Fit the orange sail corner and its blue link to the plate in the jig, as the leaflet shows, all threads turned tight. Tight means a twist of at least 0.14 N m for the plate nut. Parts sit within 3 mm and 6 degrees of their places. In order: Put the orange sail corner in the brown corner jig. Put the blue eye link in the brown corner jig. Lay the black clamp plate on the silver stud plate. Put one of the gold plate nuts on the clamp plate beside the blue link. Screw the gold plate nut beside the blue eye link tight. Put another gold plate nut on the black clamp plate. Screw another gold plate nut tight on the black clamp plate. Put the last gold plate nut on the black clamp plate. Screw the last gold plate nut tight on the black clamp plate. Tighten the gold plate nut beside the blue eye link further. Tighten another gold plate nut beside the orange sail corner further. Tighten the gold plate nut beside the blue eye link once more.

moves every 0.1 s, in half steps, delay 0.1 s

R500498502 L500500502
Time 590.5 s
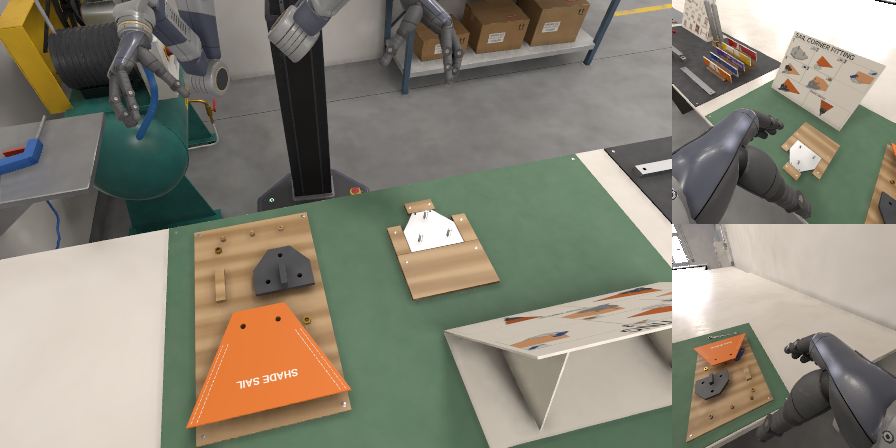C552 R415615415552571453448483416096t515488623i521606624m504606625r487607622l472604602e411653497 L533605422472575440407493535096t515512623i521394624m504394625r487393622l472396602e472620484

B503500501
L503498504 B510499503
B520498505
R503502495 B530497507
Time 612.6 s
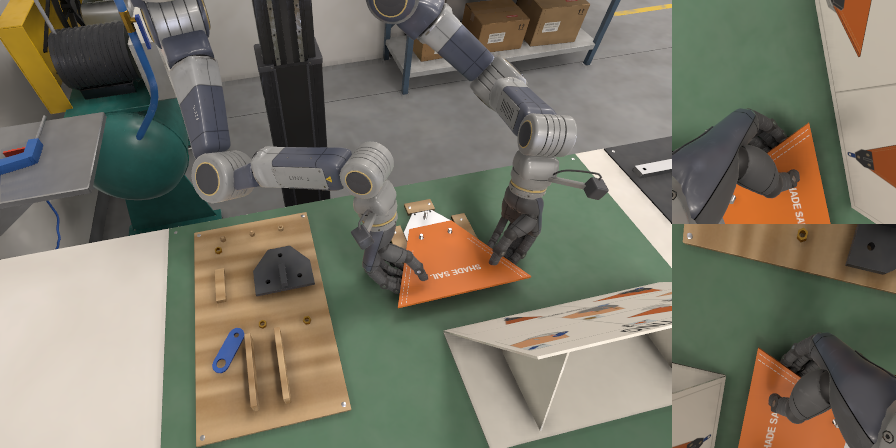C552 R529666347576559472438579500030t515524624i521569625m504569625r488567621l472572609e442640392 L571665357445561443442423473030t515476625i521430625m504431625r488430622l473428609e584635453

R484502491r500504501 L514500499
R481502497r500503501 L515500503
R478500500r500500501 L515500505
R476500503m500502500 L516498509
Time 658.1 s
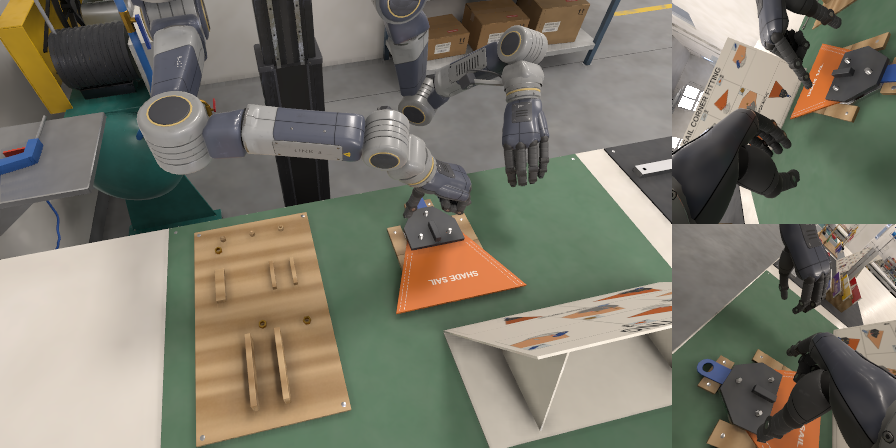C552 R542651380503600503598496520070t515489623i515604624m506544574r490540566l479539559e438596371 L584650399525593471533520592030t515476625i521431626m504431625r488430622l473428609e547661475

R422496499488516490500t500512497i500488497
R408496499488518488500t499508491i499489489e396472500
R402496498485522487500t500511484i500487483e392472508 Le504498499
R398498499487522486500i501489485e387490517
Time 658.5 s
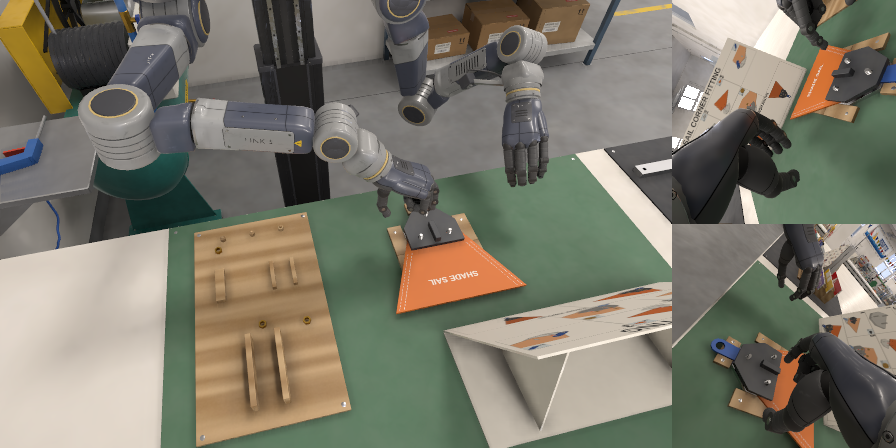C552 R527651378511599493599490508044t515507621i515587622m506544574r490540566l479539559e419591370 L584650399525593471533520592030t515476625i521431626m504431625r488430622l473428609e547661475

R398498501489520486500t501511490i502490492
R400498499491520487500t501511496i502490498
R400498497494522489500t501510498i501495500
R400500497497522493500t501507499i501495500e392524565
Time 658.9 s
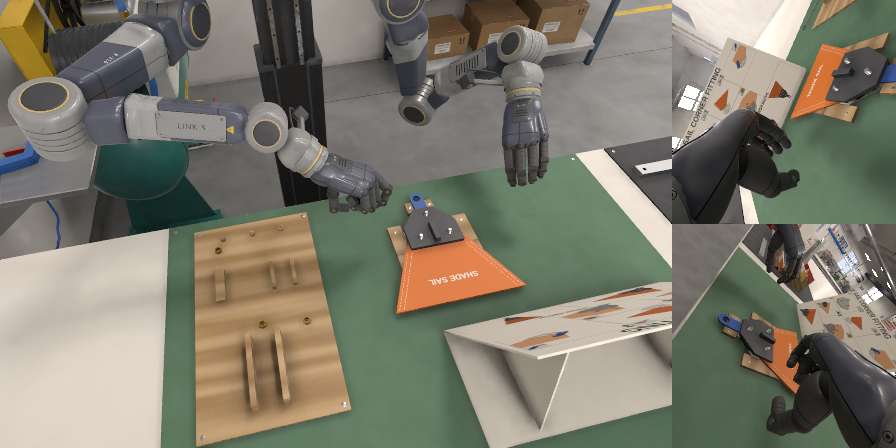C552 R505650377520596482597479493023t516520607i517573608m506544574r490540566l479539559e392593376 L584650399525593471533520592030t515476625i521431626m504431625r488430622l473428609e548661475

R402500496499520496500t500499500i500498499
R403502494504520499500t500503499i501491497m500500498r500500498l500500498
R403504494508520500500t500500501i500498500m501500500r500501500l500500501
R403504494511520504500t500503500i500499501m500500501r500500501l500500501
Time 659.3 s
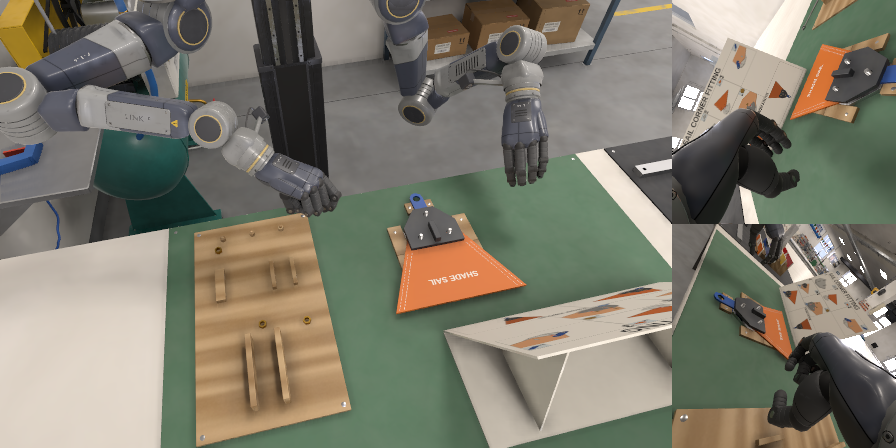C552 R480650375521596479594474476013t517526606i518565606m506543573r490540565l479539559e366595397 L584650399525593471533520592030t515476625i521431626m504431625r488430622l473428609e548661475

R403504494514522508500t500504499i500496500m499500500r500501500l500500501e456422566
R405506492516522509500t501512495i502489495m500500497r500500497l500500497e470404559
R405508492518520511500t501500500i500501500m500501500r500499500l501500500e486400554
R405506492519522513500m500500501r500499501l500500501e487428558
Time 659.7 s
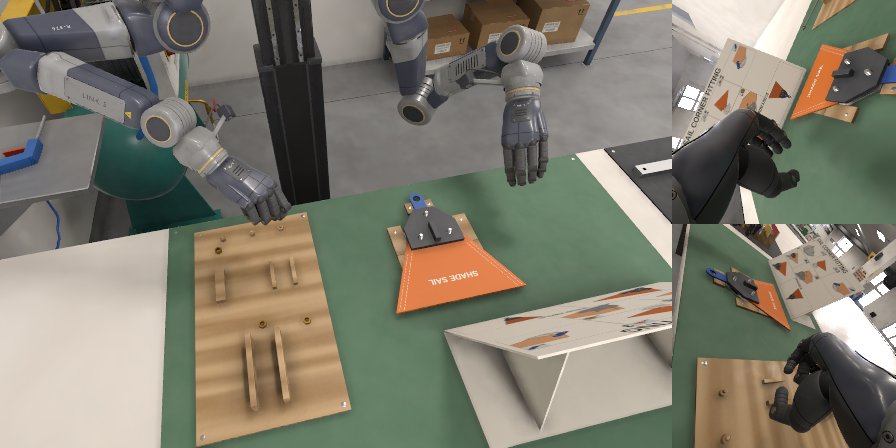C552 R461651374514598486590481460006t517531605i518561606m506543573r490541565l479539559e358581408 L584650399525593471533520592030t515476625i521431626m504431625r488430622l473428609e547661475

R407508491517522513500r500500502e483468560
R422518495514516511500t499497501
R438528498512512510500
R459540500507510507500
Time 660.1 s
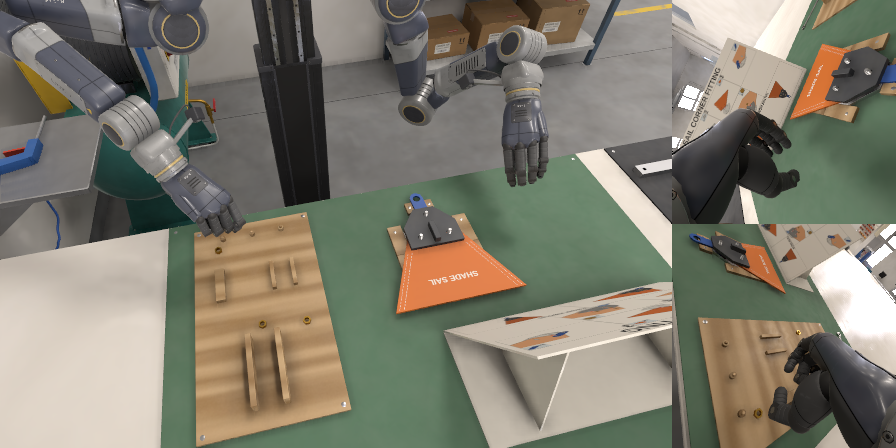C552 R439655372503600498583496445012t518528606i518566607m506543574r490540566l478539560e354572421 L584650399525593471533520592030t515476625i521431626m504431625r488430622l473428609e548661475

R477548498503506504500
R492542500
R498532502e501518485
R501518504
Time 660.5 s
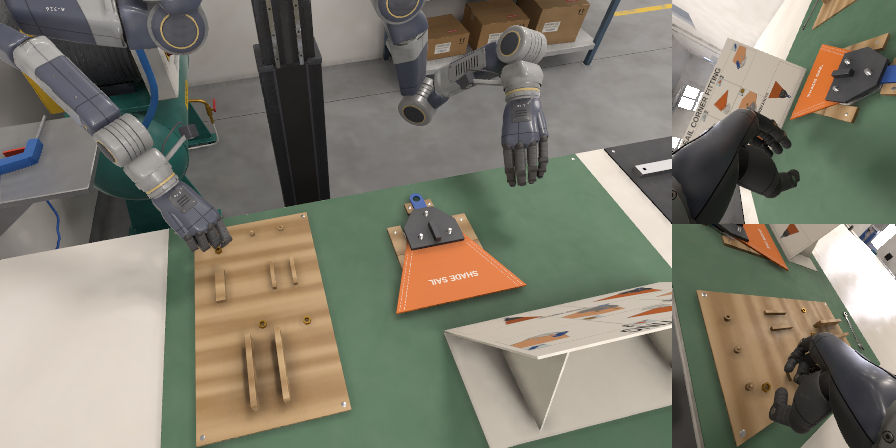C552 R435665371500600500581500442012t517528606i518566607m506543574r490540566l478539560e353577420 L584650399525593471533520592030t515476625i521431626m504431625r488430622l473428609e548661475

hold
hold
hold
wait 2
R502500502
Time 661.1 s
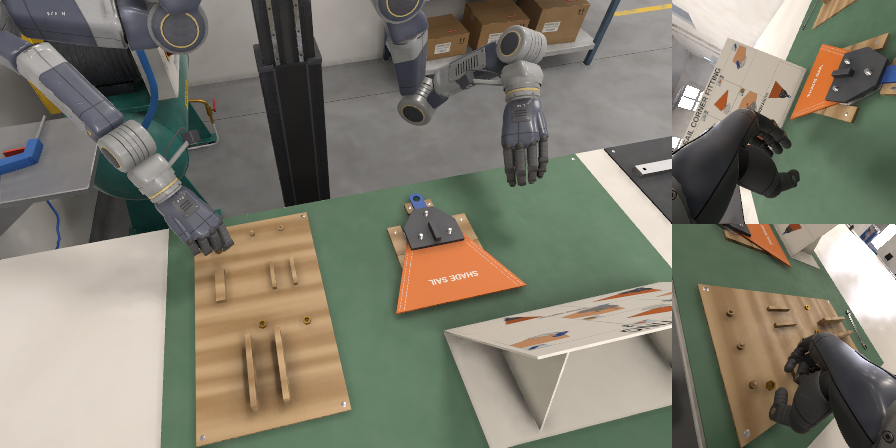C552 R435666371500600500581500442012t517528606i518566607m506543574r490540566l478539560e354578419 L584650399525593471533520592030t515476625i521431626m504431625r488430622l473428609e547661475

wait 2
R500498502
hold
R500500502500502500500
R500506502500516500500
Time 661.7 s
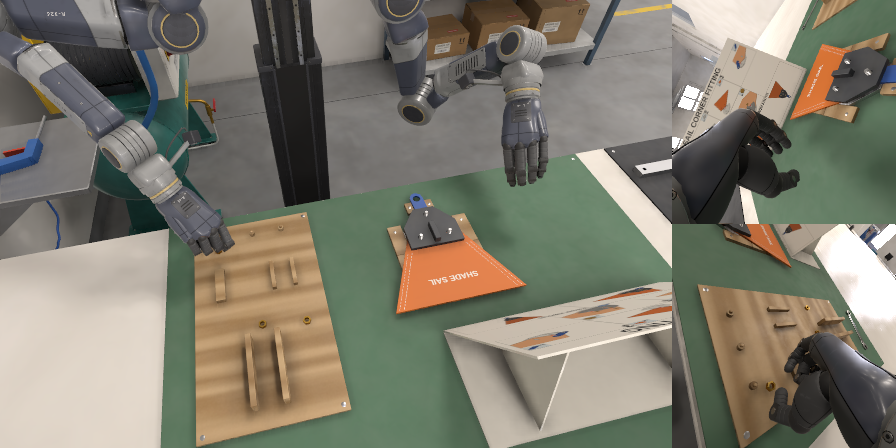C552 R435666371500600500581500442012t517528606i518566607m506543574r490540566l478539560e354578419 L584650399525593471533520592030t515476625i521431626m504431625r488430622l473428609e547661475

R499512504500530500500
R498516502500532500500
R498518500500528500500
R498522500500518500500
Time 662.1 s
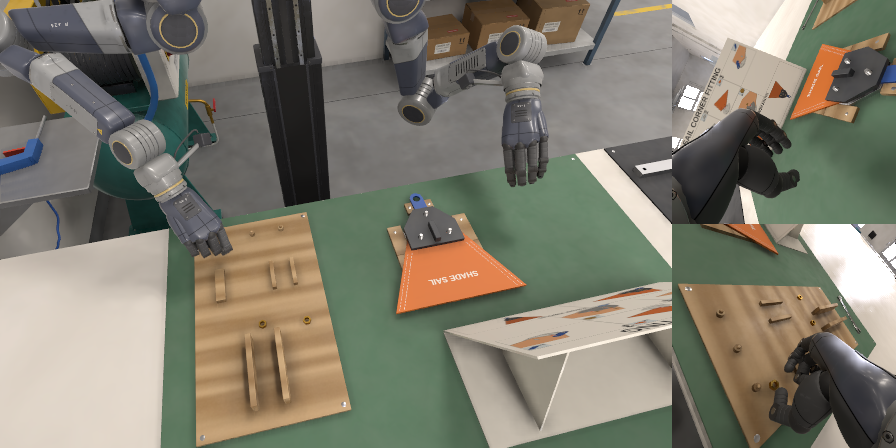C552 R435669371500600500570500428012t517528606i518566607m506543574r490540566l478539560e351589423 L584650399525593471533520592030t515476625i521431626m504431625r488430622l473428609e547661475

R500522500
R500522502
R501520504
R500512502
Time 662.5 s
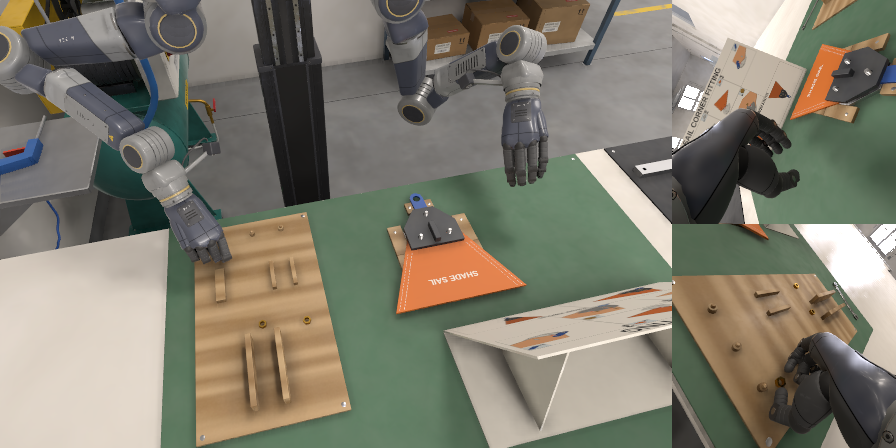C552 R435674371500600500564500423012t517528606i518566607m506543574r490540566l478539560e351599426 L584650399525593471533520592030t515476625i521431626m504431625r488430622l473428609e547661475

hold
Rt501504500i500497501
Rt501505500i500496501
hold
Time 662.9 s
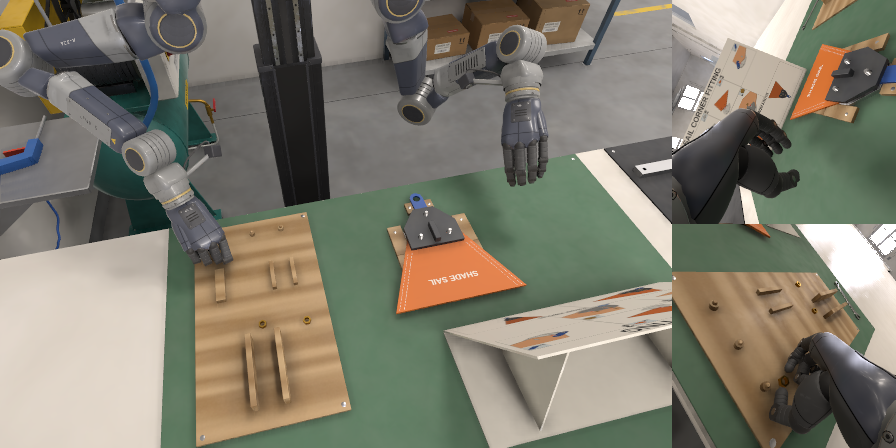C552 R435675371501600500564500423011t517528606i518565607m506543574r490540566l478539560e351600426 L584650399525593471533520592030t515476625i521431626m504431625r488430622l473428609e547661475

Ri500496501
Ri501496501
R497504505t500501500i501496500
R497504505500500502500t500502500i501495500
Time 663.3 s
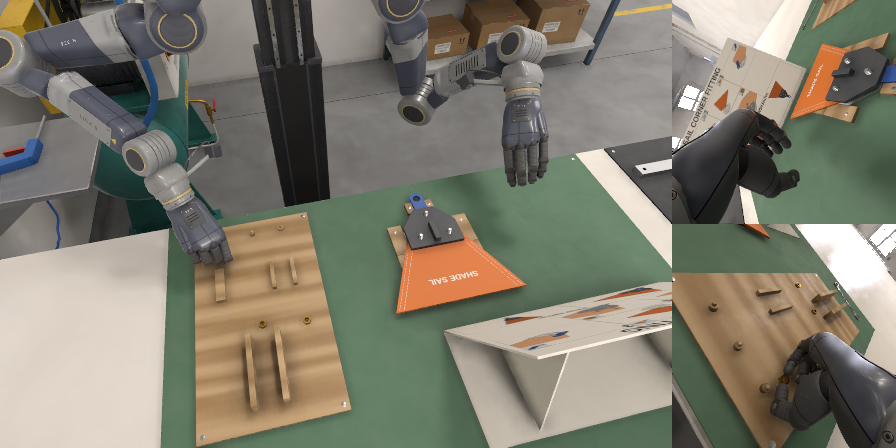C552 R435675371501600500564499423004t518533606i518561607m506543574r490540566l478539560e351600425 L584650399525593471533520592030t515476625i521431626m504431625r488430622l473428609e547661475

Rt500503500
Rt500499500i499500500
Rt501507496i501494496m500500499r500500498l501500498
Rt502515491i503486491m500500497r500500497l501500497
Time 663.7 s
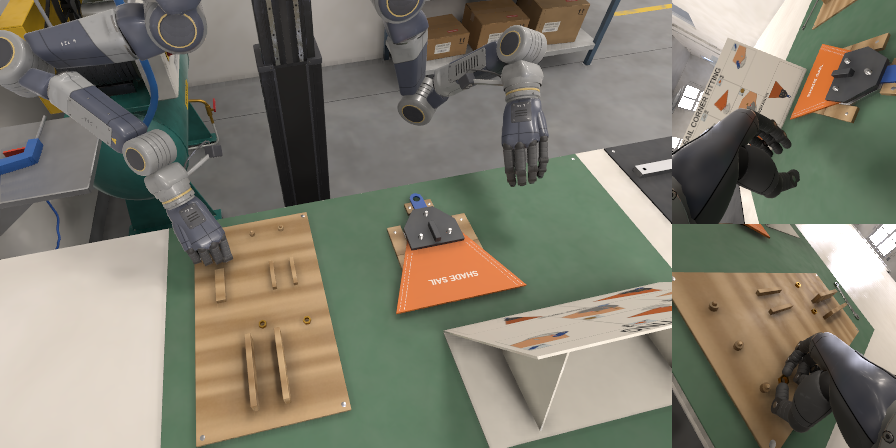C552 R435675371501600500564500423002t518534606i519559607m506543574r490540566l478539560e351600426 L584650399525593471533520592030t515476625i521431626m504431625r488430622l473428609e547661475

Rt503520488i504482489
Rm500500497r500500497l501500497
Rt502520488i504481489m500500497r500500497
Ri504481488m500500497l501500498
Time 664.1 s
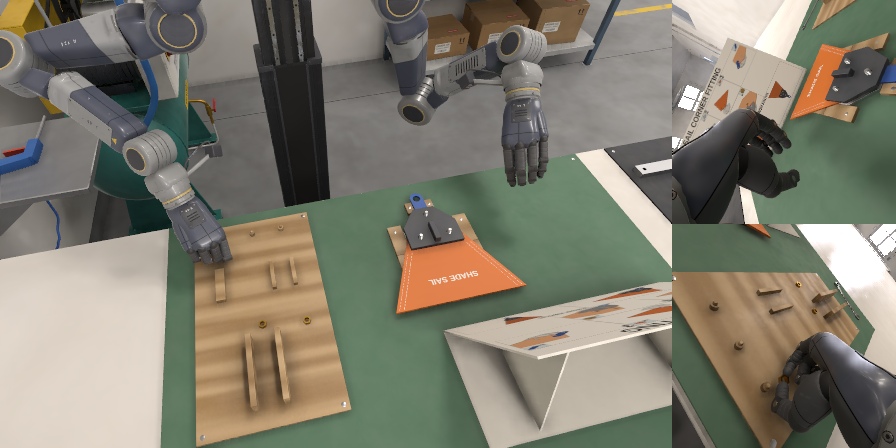C552 R435675371500600500564500423001t518535606i518559607m506543571r490540563l479539557e351600426 L584650399525593471533520592030t515476625i521431626m504431625r488430622l473428609e547661475

Rt502520487m500500497r500500497l500500498
hold
R498502502m500500497r500500497l500500498
R498494502
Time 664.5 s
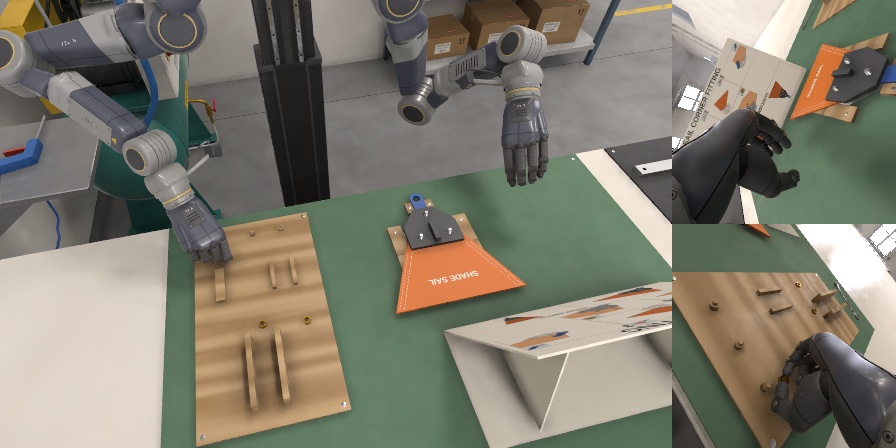C552 R435675371500600500564500423001t519535606i519559607m506543567r491540560l479539554e351600426 L584650399525593471533520592030t515476625i521431626m504431625r488430622l473428609e547661475

R498484502m500500497r500501498l500501498
R498470502
R500458502e497452493
R502442502i504481487m500501499r499501499l500501499e498438492 Le502500498
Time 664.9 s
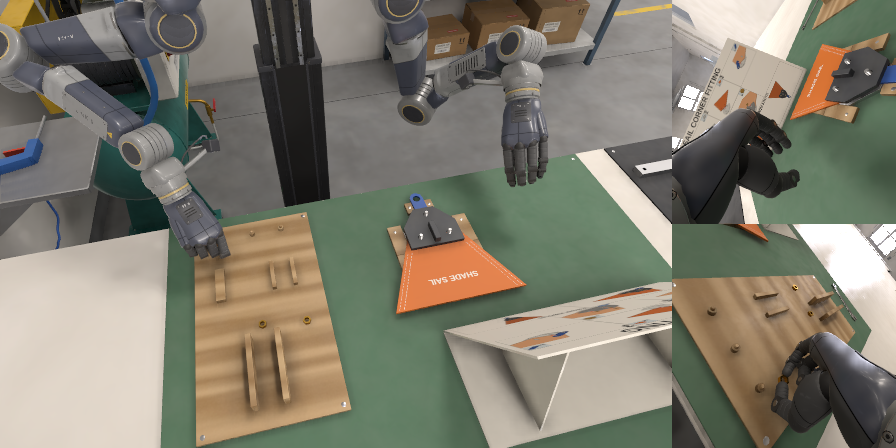C552 R435670371500600500564500423001t519535606i519559607m506543564r491541557l479540552e351597425 L584650399525593471533520592030t515476625i521431626m504431625r488430622l473428609e547661475

R511430502500496498500
R534438510495482495500
R564456516488466492500m500501499r500501499l500501499
R591474519484452489500
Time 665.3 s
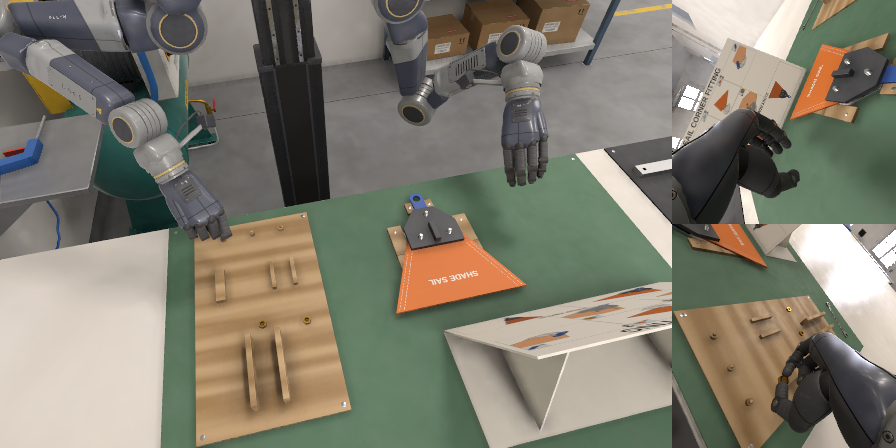C552 R440657372503600498571496430001t519535606i518559607m506544563r490541557l478541551e351584423 L584650399525593471533520592030t515476625i521431626m504431625r488430622l473428609e547661475

R610488522479444488500e523520428
R614494523475442488500e537524416
R615494525476442490500e551518407
R615496525477442494500
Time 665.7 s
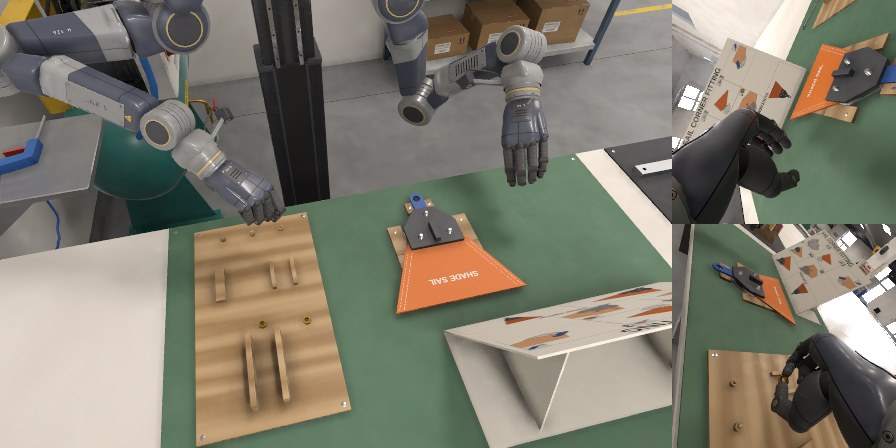C552 R468654377516597484594480472002t519535606i518559607m506545562r490542556l478542551e361587403 L584650399525593471533520592030t515476625i521431626m504431625r488430622l473428609e547661475

R617498525480442500500
R614498523485444507500
R612498519488446510500e645424405
R605498517492452512500e623478432
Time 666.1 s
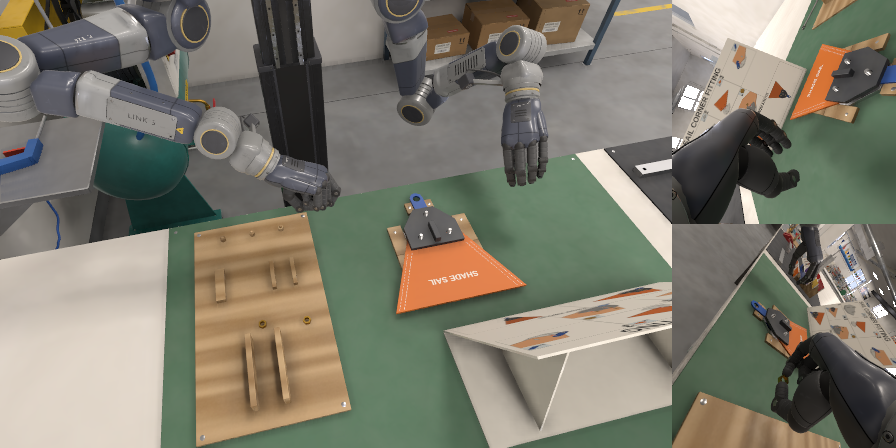C552 R493654382520596480597483517002t519535606i518559607m506545562r490542556l478542551e387577380 L584650399525593471533520592030t515476625i521431626m504431625r488430622l473428609e547661475

R595498516496456513500e598542451
R591500519499454516500
R601504519504448520500
R610504520508444521500e652558477
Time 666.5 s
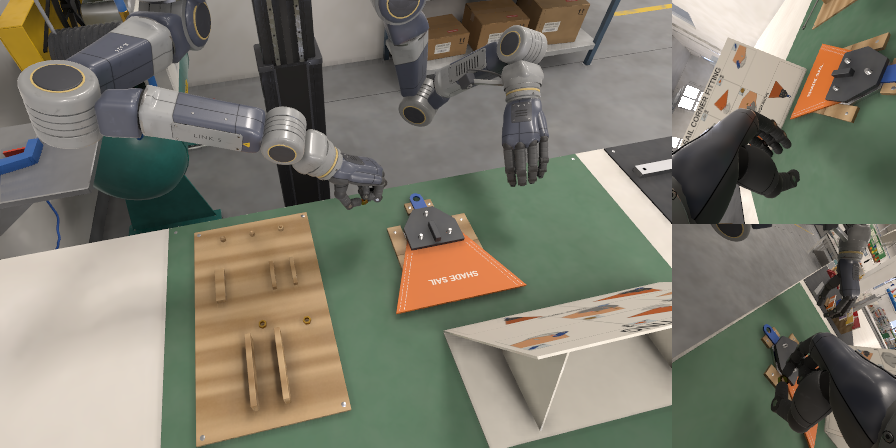C552 R512654385515598484588494546002t519535606i518559607m506545562r490542556l478542551e404584372 L584650399525593471533520592030t515476625i521431626m504431625r488430622l473428609e548662475

R605504519510448520500e658542496
R597504516509452517500e653530513 Le498498500
R582514515509458515500
R570526513508464511500
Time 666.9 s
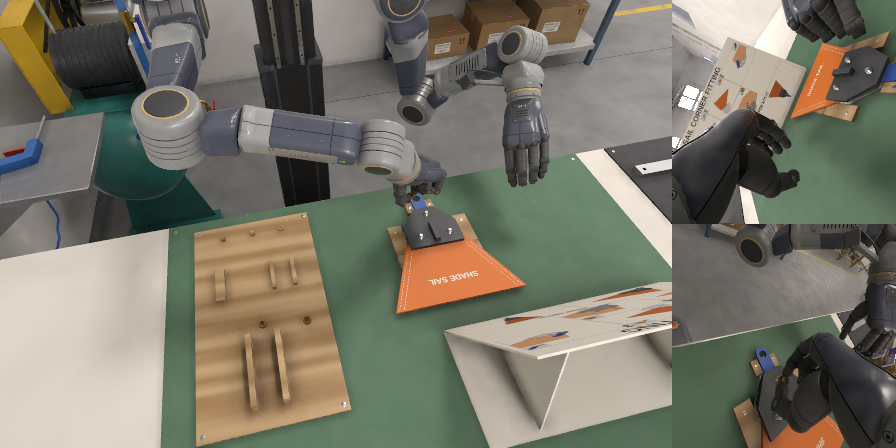C552 R535656389504600496564500577002t519535606i518559607m506545562r490542556l478542551e438594371 L584650399525593471533520592030t515476625i521431626m504431625r488430622l473428609e547661475

R546536507505476507500
R517544503502490502500
R500536498
R493522497t500520486r500501500
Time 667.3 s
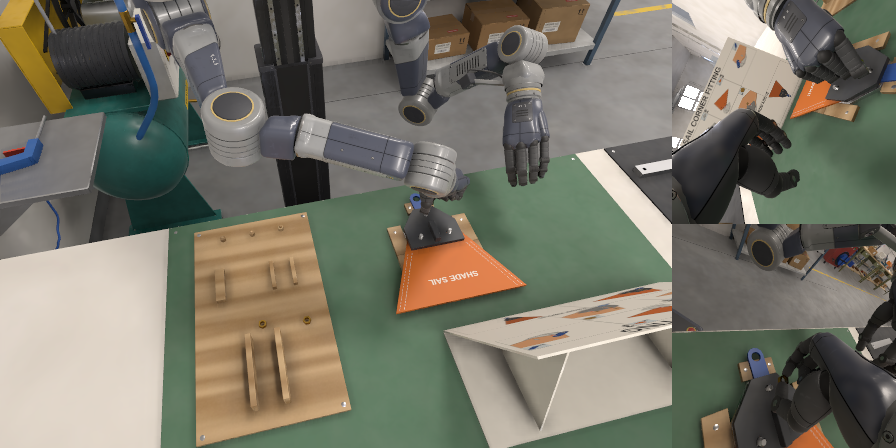C552 R543665391500600501552500585002t519535606i518558607m506545562r490542556l478542551e458601379 L584650399525593471533520592030t515476625i521431626m504431625r488430622l473428609e547661475

R496510501
hold
hold
hold
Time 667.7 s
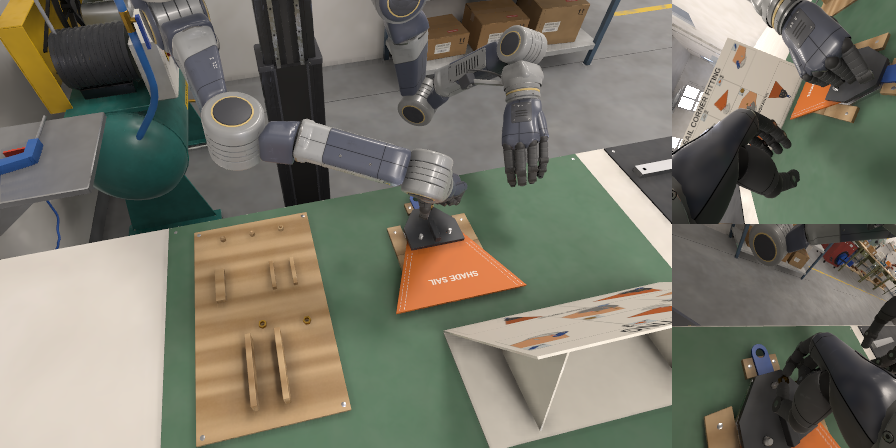C552 R543667391500600500552500585002t517535606i518559608m506545562r490543556l478542551e458603379 L584650399525593471533520592030t515476625i521431626m504431625r488430622l473428609e547661475

hold
hold
R496498501
R494498501
